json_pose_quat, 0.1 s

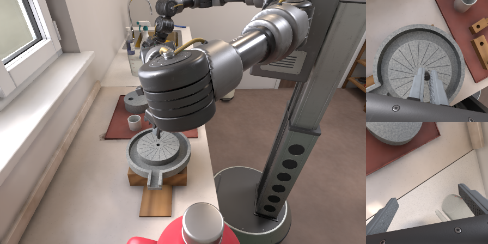R 658 -156 175, 40 7 -91, 91 10 41, 110. L 389 363 174, 28 -11 -96, -35 -94 1, 11. Base. Camera 128 878 659, 25 -75 -62, -95 -32 0
{"right": {"position": [0.658, -0.156, 0.175], "rotation": [0.130, 0.652, 0.729, 0.162], "gripper": 0.110}, "left": {"position": [0.389, 0.363, 0.174], "rotation": [0.029, 0.973, -0.173, 0.147], "gripper": 0.011}, "base": [0.000, 0.000, 0.000]}

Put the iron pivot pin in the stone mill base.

{"right": {"position": [0.658, -0.156, 0.174], "rotation": [0.129, 0.653, 0.729, 0.162]}, "left": {"position": [0.387, 0.373, 0.171], "rotation": [0.028, 0.974, -0.170, 0.147], "gripper": 0.000}}
